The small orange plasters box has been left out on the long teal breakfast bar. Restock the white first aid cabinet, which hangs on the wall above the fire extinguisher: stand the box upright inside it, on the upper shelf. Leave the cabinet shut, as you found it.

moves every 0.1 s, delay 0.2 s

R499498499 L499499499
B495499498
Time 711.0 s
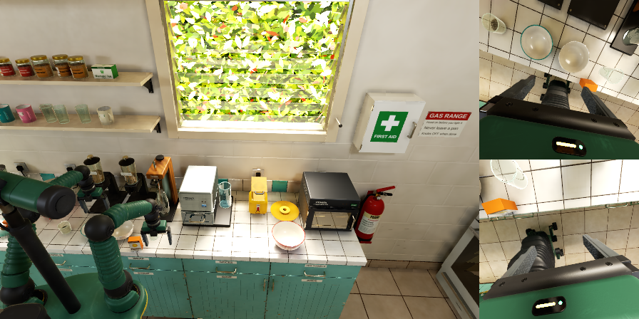C534 R395784472500600500600500507110e377679406 L303765512500600500600500507110e286692436

R499499499 B484496491
L500497496 B469492483
B456489477
B448487473
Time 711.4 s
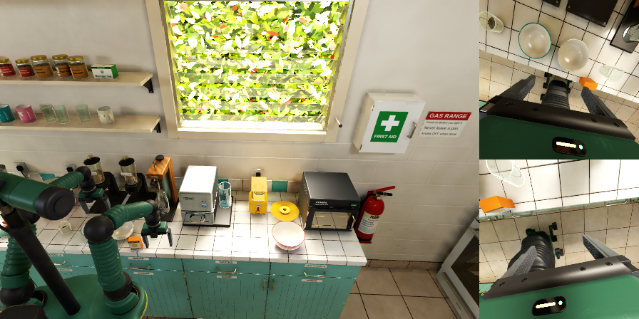C534 R397785468500600499600500505110e378679402 L306766510500600499600500506110e288692434

B447487472
B452489475
B462492480
B476495487
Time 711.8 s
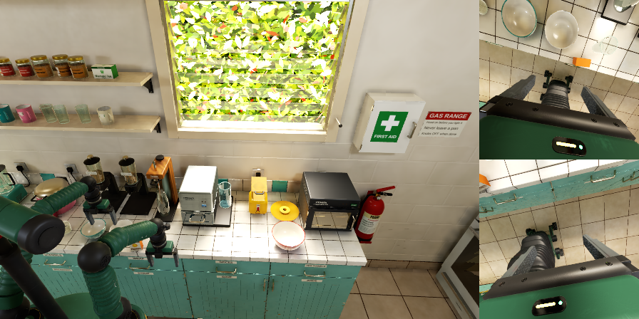C534 R412784438500600500600500497110e386679377 L324764487500600500600500497110e298691415

hold
hold
hold
hold
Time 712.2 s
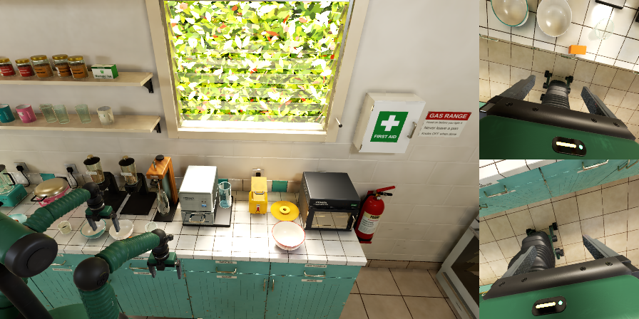C534 R416784427500600501600500494110e389679364 L330764479500600500600500494110e303692406

hold
hold
hold
hold
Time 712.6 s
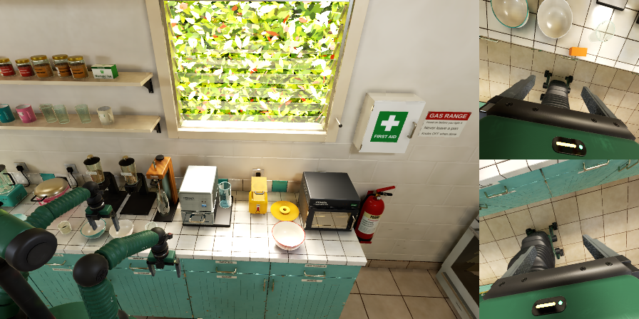C534 R415784428500600500600500494110e389679365 L329765480500600500600500494110e303692406

hold
hold
R494500503502499500500 L498497503502500500500
R488502509505498500500 L497496508505500499497
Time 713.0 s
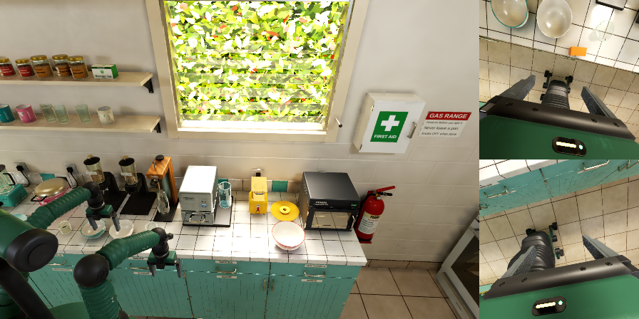C534 R416785429500600500600500494110e389679365 L329765480500600500600500494110e303692406

R480505518508497500500 L496495516509501499500
R472507526511496501497 L494494523513501499500
R464509533514495501500 L493492529516501498500
R458511538517494501500 L493491533518502497495
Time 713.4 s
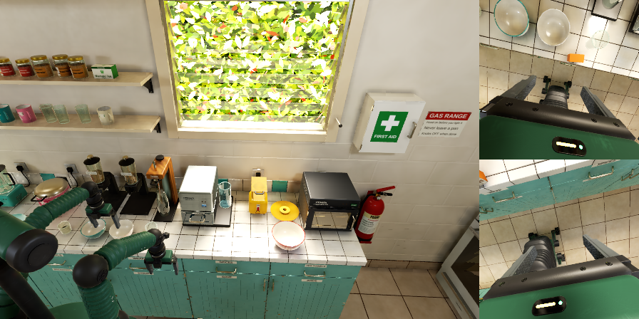C534 R410787434499600508600501498110e389679364 L328764485501600509600500494107e303691405

R455511539518494502500 L493490535519502498500
R454511538518494502497 L493490534520502498500
R454511537518494501500 L493489533520502498500
R453510537518494501500 L493489531520502497495
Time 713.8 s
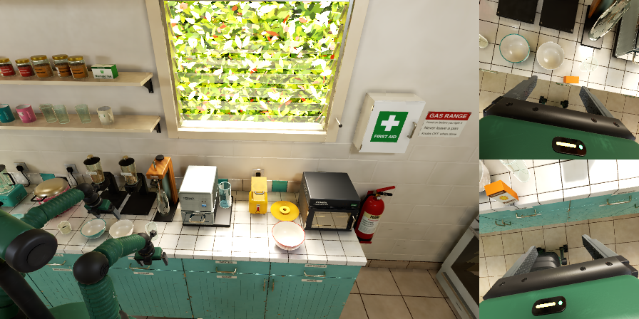C534 R393792450496595530600502506104e388679367 L326761500504594534600499491102e301689402

R453509536518494502500 L493488530520501497500
R453509535518494502500 L493488528520501498497
R455509534519496502500 L494487526520502498500
R457508534520499502496 L494487524520502498500
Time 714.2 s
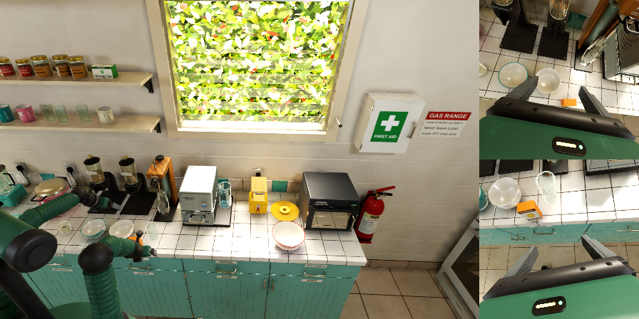C534 R374797466491585552599501515104e387680377 L323757513508581558599498488094e298687399

R462507533520501503500 L493488522520502498500
R467506532520502503500 L493488519520502497494
R472505528518502503500 L492486516520502497500
R476504522516502503500 L491484512520502497494
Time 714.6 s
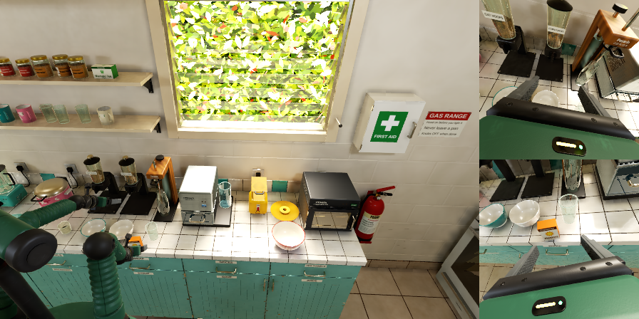C534 R357801480489568573599499516100e381686393 L321752524513561578599499485088e297686397

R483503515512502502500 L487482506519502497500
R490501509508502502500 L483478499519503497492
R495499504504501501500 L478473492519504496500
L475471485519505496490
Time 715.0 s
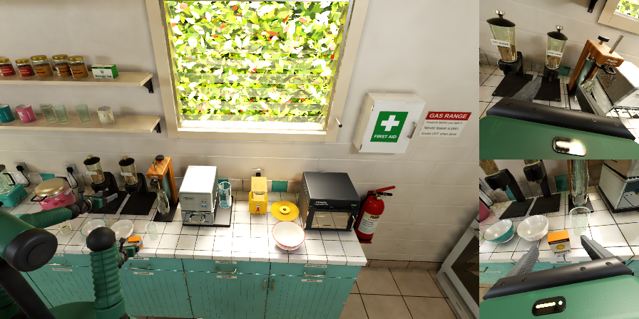C534 R348804490489551585599500513100e373696407 L315745528518533593598499481074e293685396

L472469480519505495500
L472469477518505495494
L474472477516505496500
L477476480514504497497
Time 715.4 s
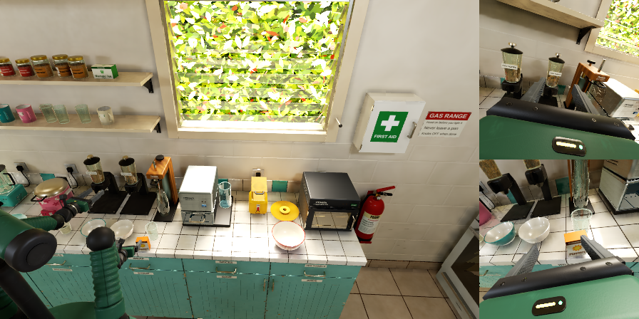C534 R347804490489550586599500512100e373697408 L303733521526506596597499474058e287683391

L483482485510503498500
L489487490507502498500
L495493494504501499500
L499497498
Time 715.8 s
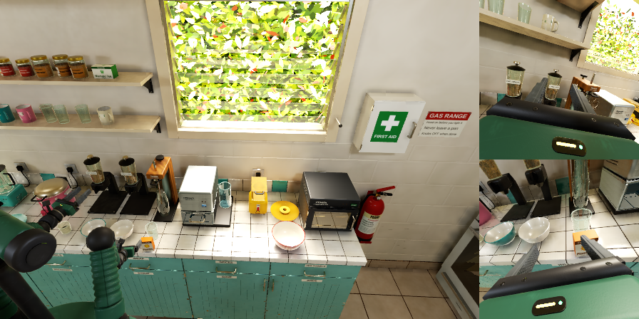C534 R347804490489550586599500512100e373697408 L295725514530491595595500469055e285682389

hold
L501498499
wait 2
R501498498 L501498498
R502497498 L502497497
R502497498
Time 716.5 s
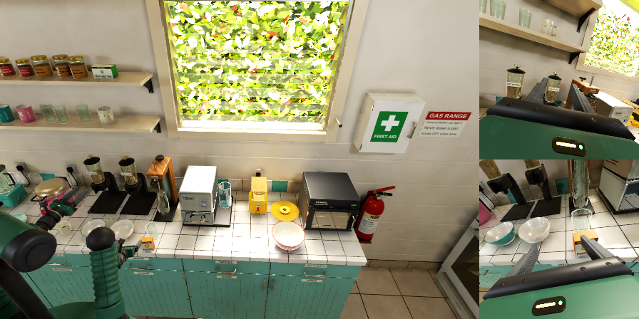C534 R347804490489550586599500512100e373697408 L294725514531489595595500469055e284682389

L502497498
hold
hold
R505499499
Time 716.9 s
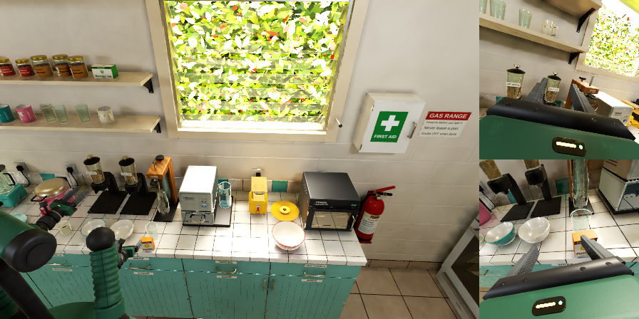C534 R348803490489550586599500512100e373696408 L295724513531490595595500469055e285682389

R511500500
R519501501501501500500
R527503502501502500497
R530506503500503501500
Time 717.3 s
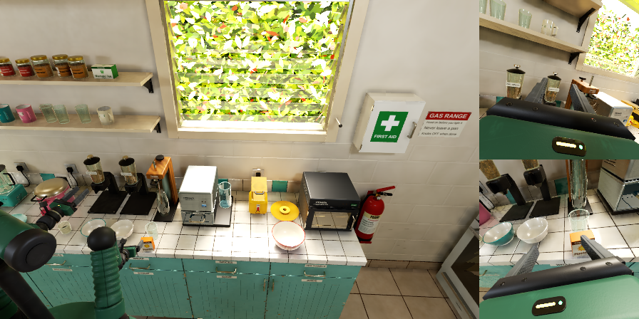C534 R352804490490550586599500512100e375697408 L295724513531489595595500469055e285682389

R530509506500503500496
R524513509500502500500
R516519511500501500496
R508523514e507523523
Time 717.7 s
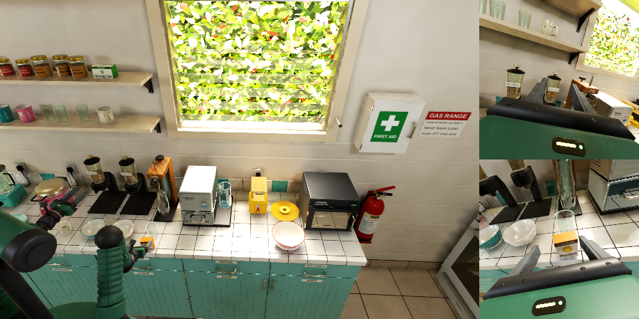C534 R362807493493550587600500508093e378698411 L295724513531490595595500469055e285682389

R502525516500500500496
R499524515
R499521512500500500496
R499516509
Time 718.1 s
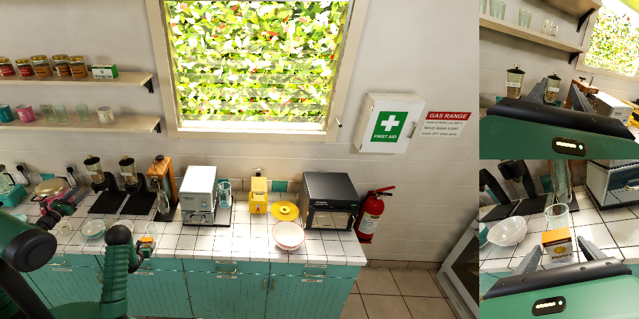C534 R365818499493550586600500508085e381707420 L295724514531490595595500469055e285682389

R500511507
R500507504
R500503502
R500501500
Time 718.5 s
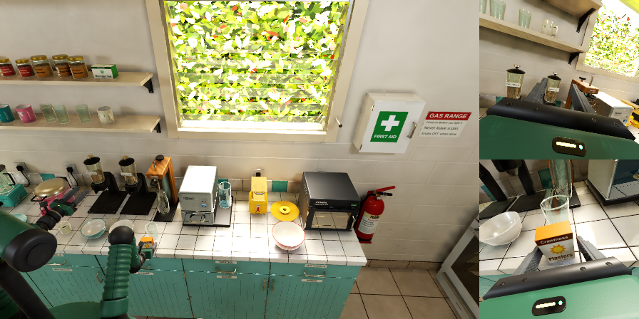C534 R365825504493550586600500508081e380716426 L295724514531490595595500469055e285682389

R501499500500500500497
hold
R500498499500500500496
R500498499
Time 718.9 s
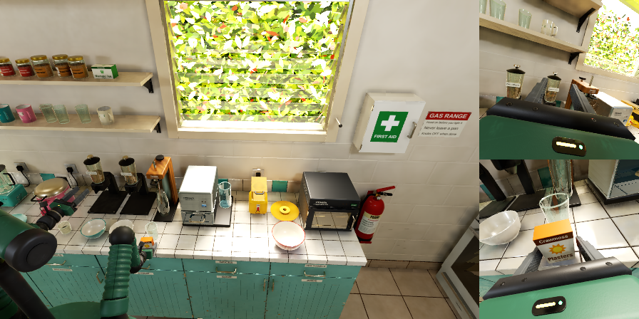C534 R365826504493550586600500508078e380716426 L295724513531490595595500469055e285682389

R500498499500500500496
hold
R501498499501500500496
hold
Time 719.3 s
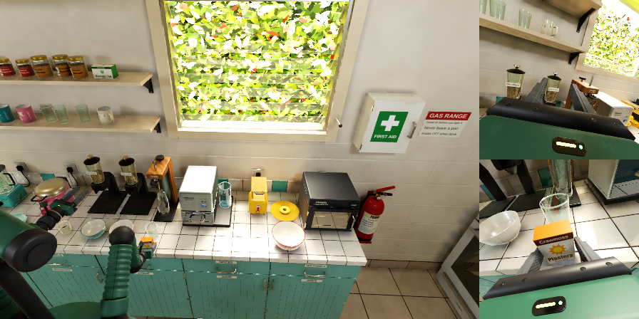C534 R365826504493550586600500508071e380716426 L295724514531490595595500469055e285682389

R501499499500500500496
hold
R500499499500500500496
hold
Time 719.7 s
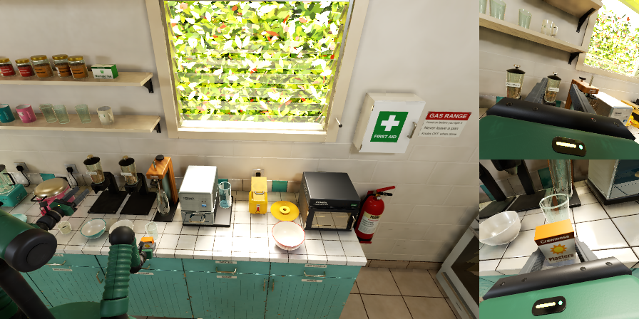C534 R365825504493550586600500508065e380716426 L295724513531489595595500469055e285682389

R500499499500500500496
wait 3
R500493499500500500506 L505499499
R500486499 L510499500500501500500
R501475499 L518498500501502501500
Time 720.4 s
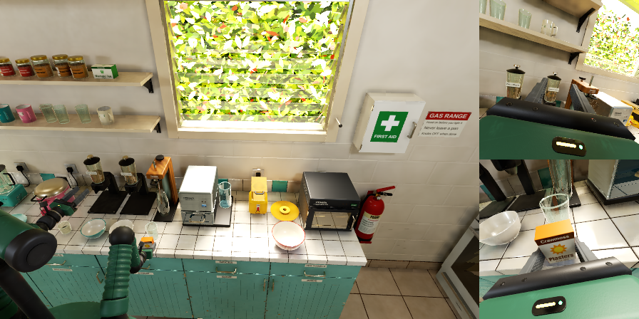C534 R365825504493550586600500508064e380716426 L295724514531489595595500469055e285682389

R502466498 L525497500501503501500
R504458498 L532498500501504501500
R507454498500501500500 L537498500501504502500
R515454497500503500500 L538498500501504502500
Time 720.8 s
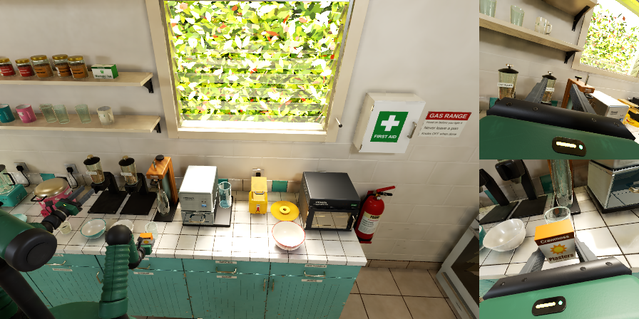C534 R365812504493550586600500508064e381705418 L305725514535489593594501465055e286682390

R523457494500504500500 L538499499501504501500
R532460492500506501500 L538499497501504501500
R539462491500507501500 L539498496500504501500
R542463490500507500500 L538498495500504501500
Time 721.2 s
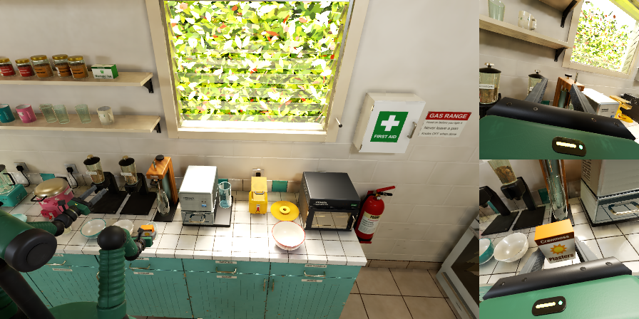C534 R374794502498550587600500502064e385692404 L321725515540488591591504460055e289683392

R542463489500508499500 L538498494501505500500
R542463489500508500500 L537499492501505500500
R542463488500508500500 L536499491500504500500
R542463488501508500500 L536499490500504500500
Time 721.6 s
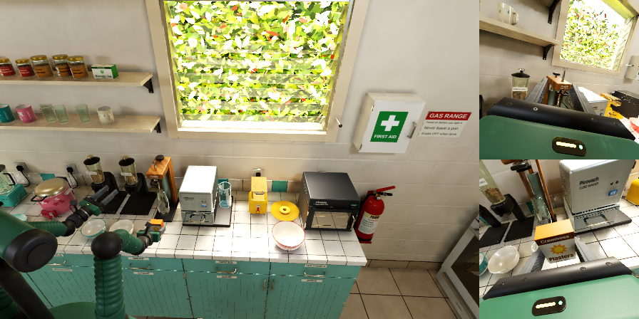C534 R390781498506550586600500493064e388686393 L335724513545488588589504455055e291683392

R542463487500508500500 L536498489500504500500
R542463487500508500500 L536498488500504500500
R542463487500508499500 L535499487500504500500
R541464486500508499500 L534499486500504500500
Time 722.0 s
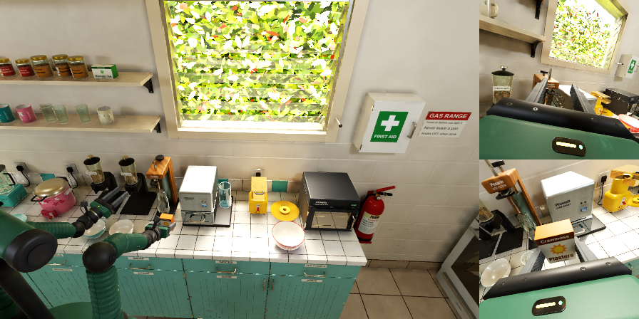C534 R407766493515550585598501482064e389681378 L351725509550488586586504450055e294684393

R541464486500508500500 L534499485500504500500
R541464485500508500500 L533499484499505500500
R541463485500508500500 L533499482499505500500
R541463484500508500500 L532498481500504499500
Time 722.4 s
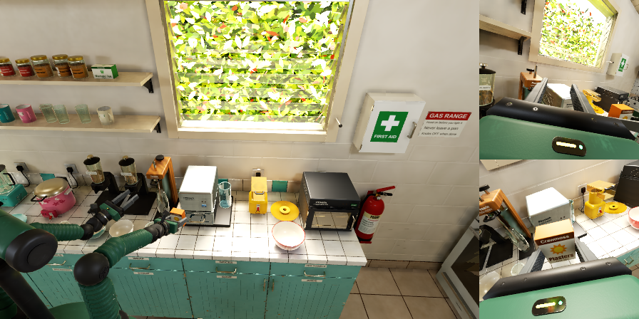C534 R425751488525550583596500471064e389679366 L366725504555488582583504445055e297684394

R542464483500508500500 L532498480500504499500
R541463483501508499500 L531499480499504499500
R541463483500508499500 L530499479499505499500
R540463482500508500500 L529498477499505499500
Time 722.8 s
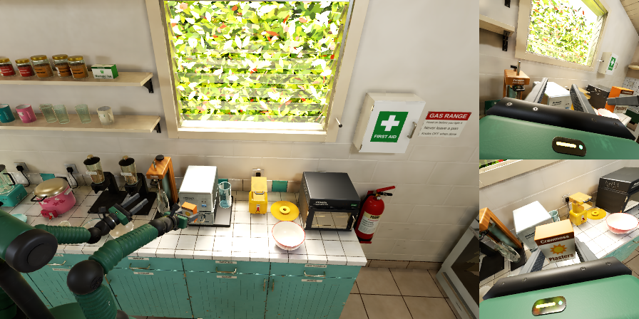C534 R445734480535550579591501459064e387679359 L382725495561489579579503439055e301685393

R539464482500507500500 L528498477499505499500
R535467484500507499500 L525499478499504500500
R529472486500506499500 L521499480499504500500
R520479490501505500500 L513498486
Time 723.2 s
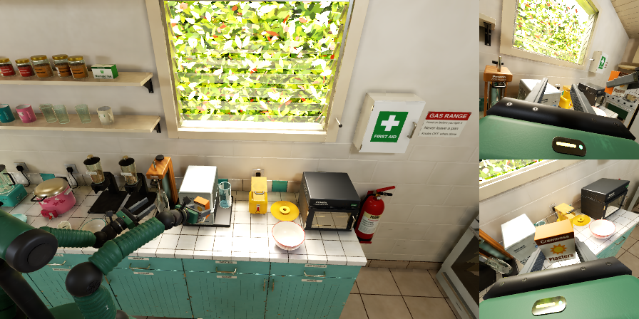C534 R461720474543551575586500450064e388679358 L394725486566489574575501434055e304685392

R512486493 L508498490500502499500
R505492496
R500496498500501499500
L498499499
